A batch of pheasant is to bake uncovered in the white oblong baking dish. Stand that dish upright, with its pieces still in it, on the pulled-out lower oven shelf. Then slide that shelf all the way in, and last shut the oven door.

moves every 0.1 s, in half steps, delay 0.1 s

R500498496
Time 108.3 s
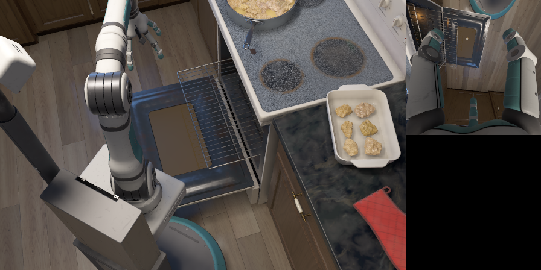C559 R430780510500600500413500549158t500410647i585472647m553573647r447573647l415472647e432711408

R500498496i502499499l498499499
Ri510497495l490497495
Ri519494489l481494489
Ri518494489l482494489
Ri516495489l484495489
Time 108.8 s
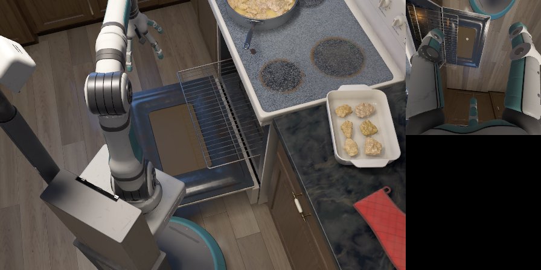C559 R430780510500600500413500549158t500410647i594469642m553573647r447573647l406469642e432711408

Ri512496491l488496491
hold
hold
R506500497
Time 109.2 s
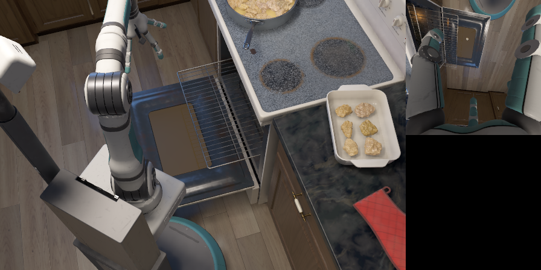C559 R430780510500600500413500549158t500410647i612464630m553573647r447573647l388464630e432711408

R531508495504498498500t500504500m498497500r502497500
R561516489508496495500t500507500m496494500r504494500
R592522484511494491500t500510500m494492500r506492500
R612524479509492489500t500510500m494492500r506492500
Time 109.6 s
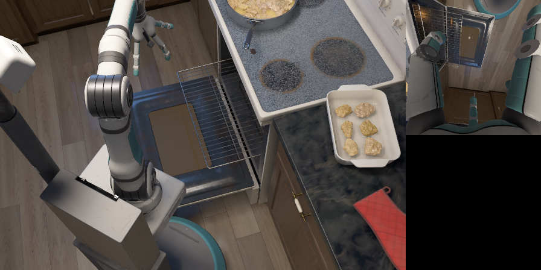C559 R439783509502600504412500547152t500416647i613463629m549568647r451568647l387463629e433710406

R620526476507492487500t500509500m494492500r506492500
R621524474503492486500t500507500m494492500r506492500
R621522472501494486500t500505500m494491500r506491500
R621522472499494486500t500505500m494491500r506491500
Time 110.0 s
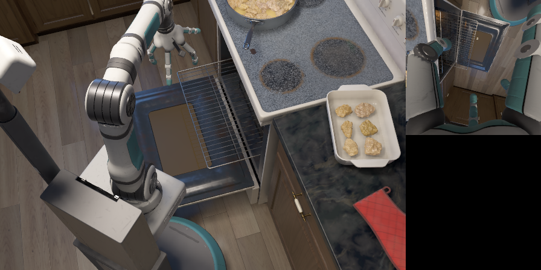C559 R464789504511599508409506542128t500427647i613463629m542558647r458558647l387463629e435710401

R621520470497492486500t500506500m494491500r506491500
R621520468495492486500t500507500m493491500r507491500
R623520468495492488500t500508500m493491500r507491500
R621518468495492488500t500508500m493491500r507491500
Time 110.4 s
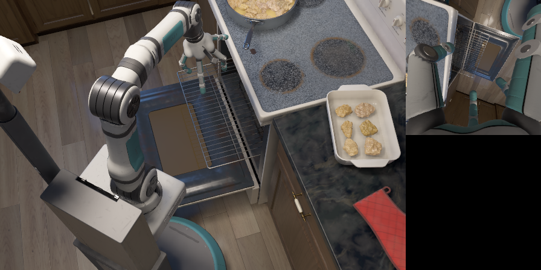C559 R490793498519598506408516536105t500435647i613463629m534547647r466547647l387463629e437710403

R621518466493492485500t500508500m493491500r507491500
R621516466493492485500t500508500m493491500r507491500
R621516466493492487500t500509500m493490500r507490500
R619516464493492487500t500510500m493490500r507490500
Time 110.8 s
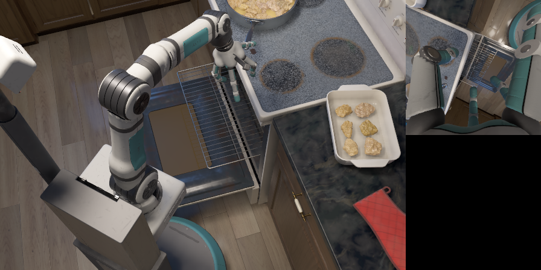C559 R516797491527596503408525530080t500445647i613463629m526536647r474536647l387463629e442711407

R619516464493490487500t500510500m493490500r507490500
R619516464493490485500t500511500m496495500r504495500
R620516462493490485500t500511499m496495499r504495499
R618516460493490485500t500511499m497496499r503496499
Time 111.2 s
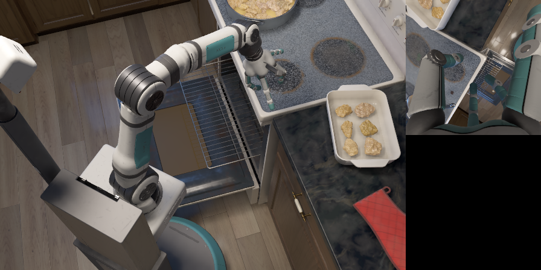C559 R542801484535594500409534522056t500458647i613463629m519527647r481527647l387463629e450713412

R618514460495490486500t500511500
R620516462495490486500t500502499m498497499r502497499
R620516462493490485500t500508497i498501502m494492497r506492497l502501502
R618516460493488485500t500502500i500500499m500500501r500500501l500500499
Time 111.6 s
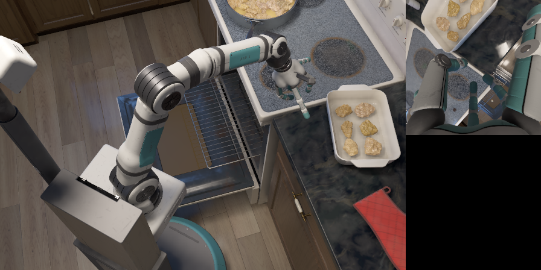C559 R564804476542591500410542514043t500468646i613463629m517523646r483523646l387463629e461717416

R616516457495488486500t500501500i500501500m500499500r500499500l501500500
R614516459495490484500t500507498i497501503m497496498r503496498l503501503
R597512466495490486500t500500501i501500499m502502501r498502501l499500499
R574510474495492488500t500501500i499500500m500499500r500499500l499500500
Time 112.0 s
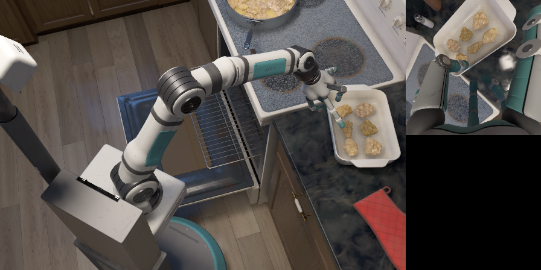C559 R592808467552585499415552504032t500474644i612464630m514519645r486519645l389464630e474723418

R539504485t500497502i501499499m503504502r497504502l499500499
R513498493i504499496l497499497
Ri504499496l499499498
Ri503499497
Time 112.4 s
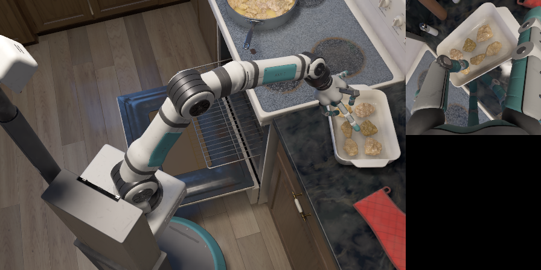C559 R600809464555583500417555501039t500472646i611464631m516522647r484522647l387463629e479727418

Ri503499497
Rl499500500
hold
R496498500
hold
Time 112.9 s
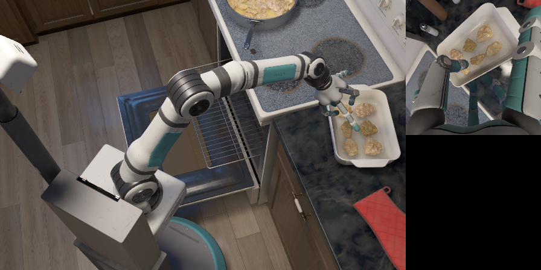C559 R600809464556583499417556501040t500471646i611464631m517522647r483522647l387463628e479727418

hold
hold
R498502498
R498516498e500518500
R498532498e500536500
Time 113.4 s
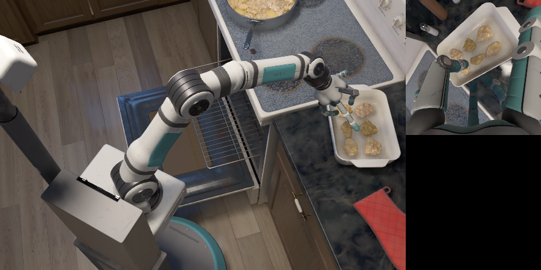C559 R600810464556583499417556501040t500471646i611464631m517522647r483522647l387463629e479726418

R498542500e500546500
R498536500e500542500
R498524498e500530500
R498508498
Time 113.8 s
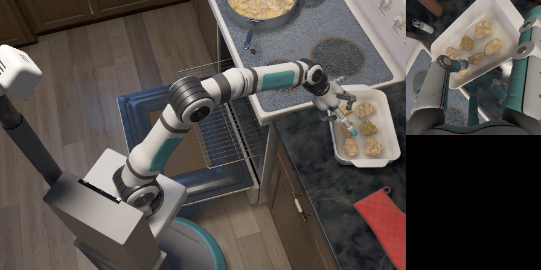C559 R599818464556583499417556501040t500471646i611464631m517522647r483522647l387463629e479735418

hold
hold
hold
hold
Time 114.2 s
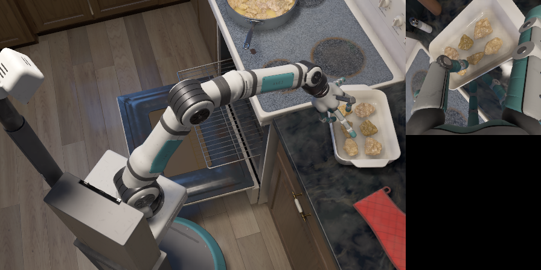C559 R599819464556583499417556501040t500471646i611464631m517522647r483522647l387463629e479736418

R496516500501500506500t500502500i501499499m499499500r501499500
R494536501501500514500t500502499m498498499r502498499
R494554501500500520500t500506498i499500501m496495498r504495498l502501502
R494562501500500522500t500501500i501500499m500499500r500499500l500501500
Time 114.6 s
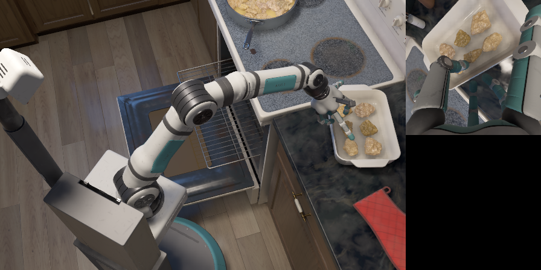C559 R599825464550587500413550501037t500473646i612463630m515521646r485521646l387463629e481738419

R494564500500500520500t500503499i500501500m498498499r502498499l501500501
R496558500501500516500t500498501i502500498m501502501r499502501l499499499
R502550500i503499497
R504544498t500499501i503499497m500500501r500500501
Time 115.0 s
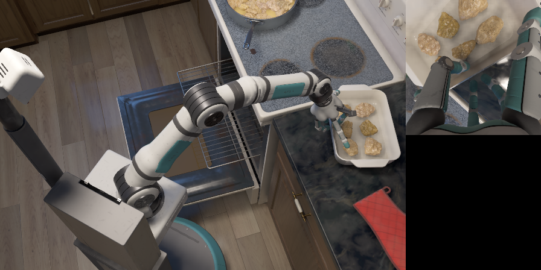C559 R598838465537593500407537501033t500475646i610465632m514520646r486520646l387463629e488744421

R504538498500500500500t500503501m498497501r502497501
R504532498t500504500i502499498m497496500r503496500
R504528500t500505500m497495500r503495500
R502524500t500505500m497495500r503495500
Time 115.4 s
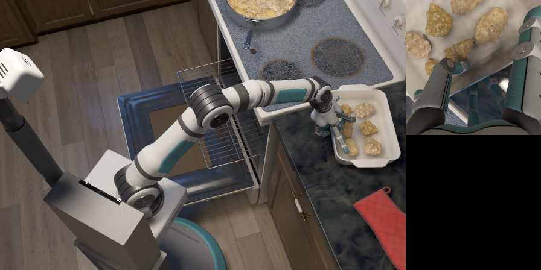C559 R599846465537593500407537501030t500477647i611464631m513518647r487518647l387463629e492748423

R500518500t500504500m497495500r503495500
R500514498t500505500m496495499r504495499
R500506498t500505500m496495499r504495499
Rt500505500m498498500r502498500
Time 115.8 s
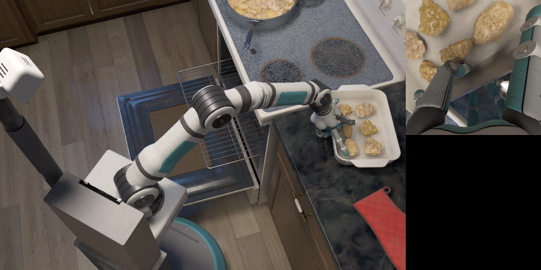C559 R600850465537593500407537501016t500482647i612464630m509512647r491512647l387463629e493750423

Rt500505500m500501500r500501500
Rt500505500
Rt500505500
Rt500505500
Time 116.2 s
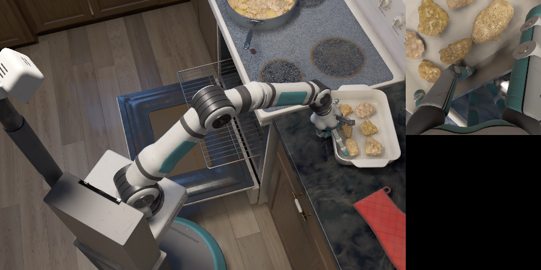C559 R600851465537593500407537501009t500489647i612464630m508511646r492511646l387463629e493750423

Rt500505500
Rt500504498m498498499r502498499
Rt500511491i498501502m494491494r506491494l503501502
Rt500519485i495502504m489485489r511485489l506502505
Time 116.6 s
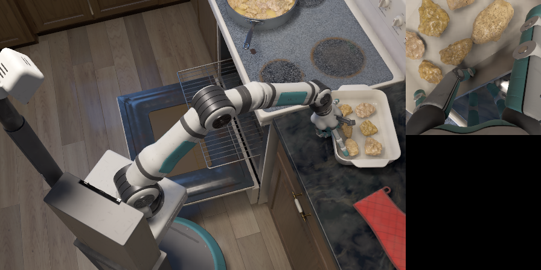C559 R600851465537593500407537501007t500493647i612464630m508511646r492511646l387463629e493750423

Rt500520484i492502506m489485488r511485488l506502505
Rt500520485i493502506m490486489l506502505
Ri496501503r509486489l506502505
Ri498501501m491486490l506502505
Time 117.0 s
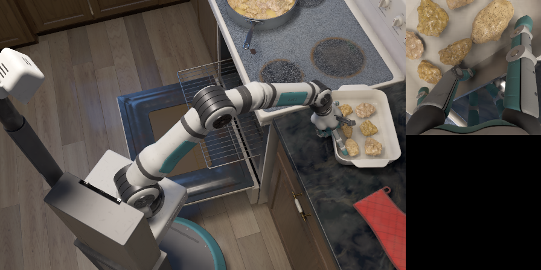C559 R600851465537593500407537501003t500494645i602467639m506510645r494510645l395465635e493750423

Rl506502504
Rl506502504
Ri502499498m492485490l505502504
Rr508485490l506502503
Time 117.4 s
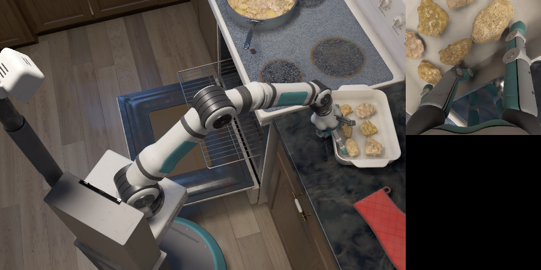C559 R600851465537593500407537501003t500494645i596469643m506510645r494510645l402468641e493750423

R496494498l503501502
Rl500501500
Rm491486489r510486489l502501501
R498496500l502501501
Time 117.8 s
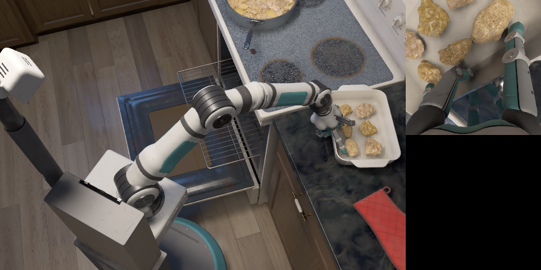C559 R600851465537593500407537501003t500494645i595469643m506510645r494510645l404469643e493750423

hold
Rl502500501
R498496500500500496500
R498494500501500492500
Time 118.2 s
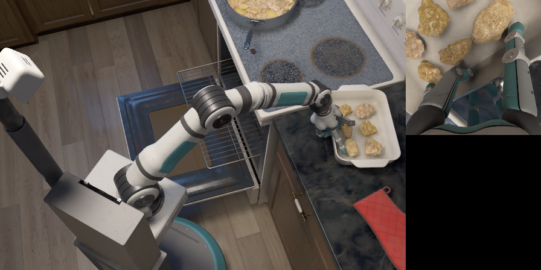C559 R600851465537593500407537501003t500494645i595469643m506510645r494510645l406469643e493750423

R498494498499500488500
R498494498499500484500
R498494498499500482500
R498492498499500482500
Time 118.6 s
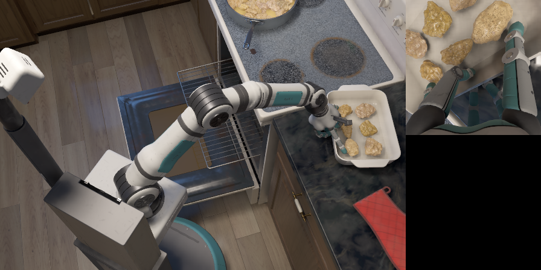C559 R600851465545589500411545501004t500493645i595468643m506510645r494510645l407470644e491748423

R498492498500500480500
R498492498502500480500
R498492498502500480500
R498492498500502478500
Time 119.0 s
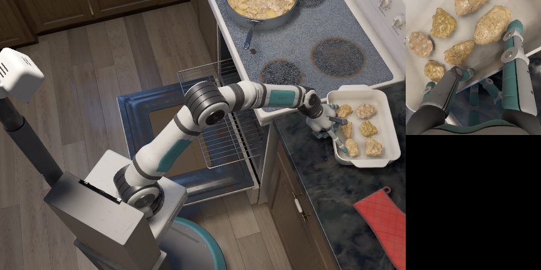C559 R600850465554584500416554500006t500494645i594465643m506512646r494512646l408467644e489746423

R498492498500502476500
R498494498500500476500
R498494498500500476500
R500494498500502474500
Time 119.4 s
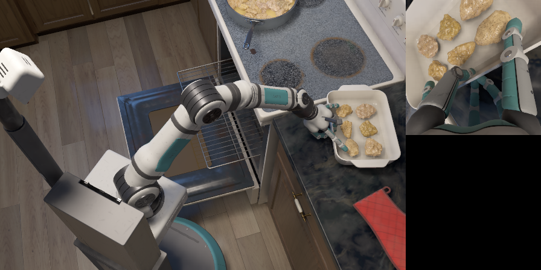C559 R599850465563577500423563500009t500494645i593462643m506515646r494514646l409464644e486744423

R500490500500502476500
R498482500499500482500
R498470500
R496458500
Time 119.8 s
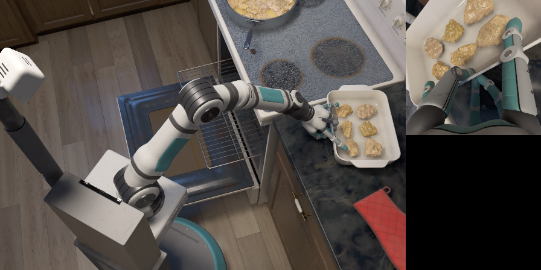C559 R599849465569572500428569501013t500494645i593462643m506517647r494517647l409464644e485743423

R496448500m490476486r510477486
R496450500499502486500
R496454500499502482500
R496464500
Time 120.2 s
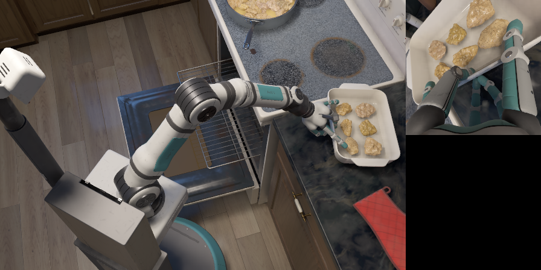C559 R599843465570572500428570501017t500493645i594465643m505521648r494521648l408466644e482740422

R496476500499500484500
hold
hold
R496484500499502486500
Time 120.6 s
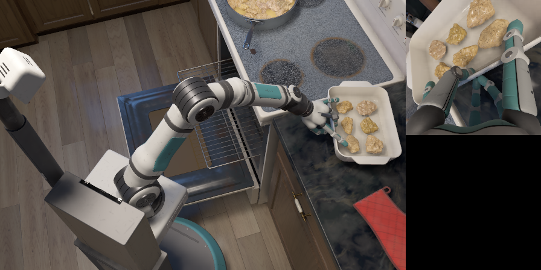C559 R599841465572570500430572500017t500493645i594465643m505521648r494521648l408466644e481739422

R496484498
R496484498499500486500
R496484498499500486500
hold
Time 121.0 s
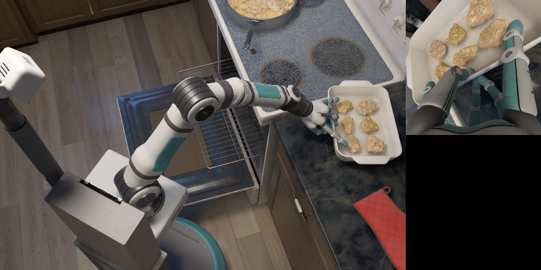C559 R599841465573569500431573500017t500493645i594466643m505521648r494521648l408466644e481739422

R496484500499502486500
hold
hold
hold
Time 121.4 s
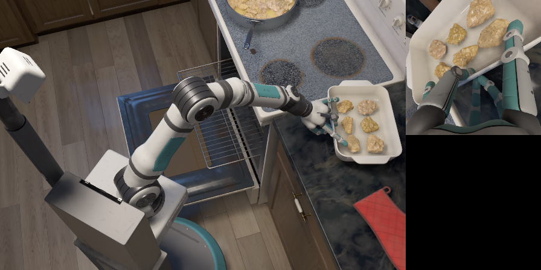C559 R599841465573568500432573500018t500493645i594466643m505521648r494521648l408466644e481739422

hold
hold
R500484498
R500482498
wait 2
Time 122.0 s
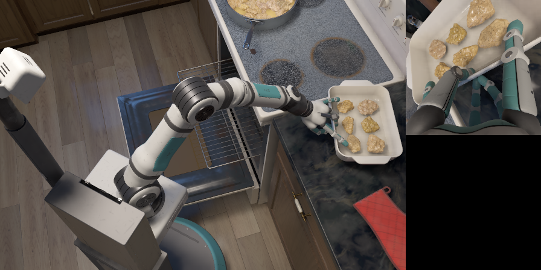C559 R599841465573568500432573501017t500493645i594466643m505521648r494521648l408466644e481739422

hold
R484484501
R468480501499502488500
R448476504
R431472506499504488500
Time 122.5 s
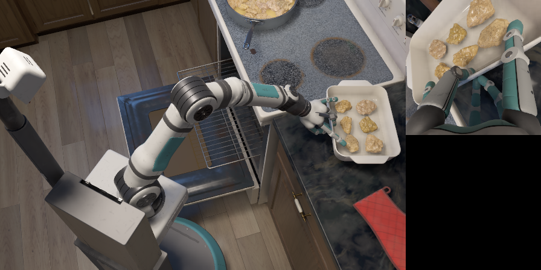C559 R596840465573568500432573501018t500493645i594466643m505521648r494521649l408466644e479738421

R411470509
R399468508499506486500
R391468505
R391470505499504486500
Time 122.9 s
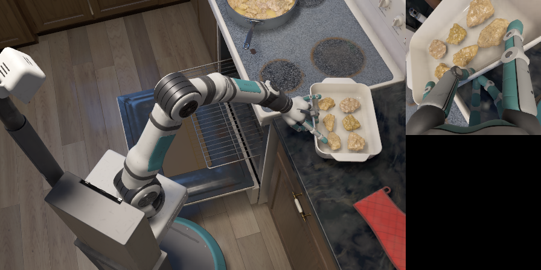C559 R582838466573568499432573502018t500493645i594466643m505521648r494521649l408466644e468731420

R389472505
R389476503499504488500
R390478501
R390480501
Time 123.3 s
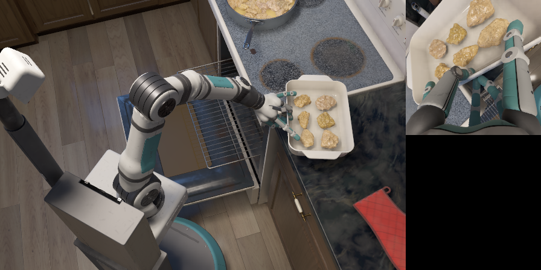C559 R558834468573568497432573504018t500493645i594466643m505521648r494521649l408466644e454725415

R388480501
R388482499497502486500
R388484497
R388486497
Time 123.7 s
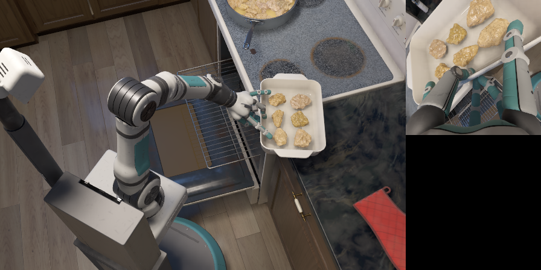C559 R532832469573568497432573505018t500493645i594466643m505521648r494521649l408467644e443721408

R390488497
R390492497499500488500
R390494497497498488500
R390496497497498488500
